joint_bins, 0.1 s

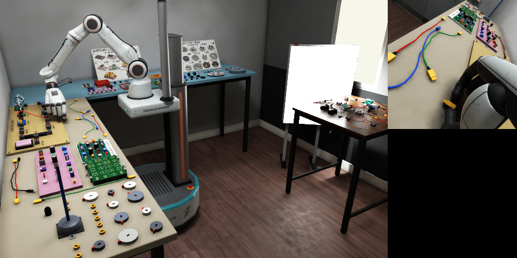R joints 19 34 105 -118 -76 67, 533 -29 850, -3 4 -100, 0 100 4, 13, tips 24 42 154, 25 91 157, 9 62 105, -14 57 93, -30 55 84. Torso joints 529. Base. Camera 618 1889 1516, -41 -83 -39, -89 45 -2

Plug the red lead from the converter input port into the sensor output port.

127 132 122 127 122 137 25 128 128 128 128 128 128 128 128 128 128 128 128 128 128 128 128 128 128 128
